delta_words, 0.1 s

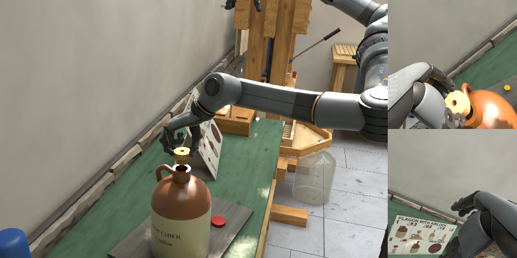R 178 142 1377, 0 100 0, -83 0 56, 96, tips 17 -13 122, 29 106 124, 6 107 125, -18 107 121. L -18 471 903, 1 100 0, 94 -1 -33, 37, tips 17 -20 123, 26 -74 125, 6 -72 124, -14 -43 56. Camera 1622, 1 41 91, 100 -3 0

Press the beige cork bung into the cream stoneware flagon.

R right 0 L left 2 down 12 near 4 tipaway 1 close 15t505462486i498522494m500519493r500500500
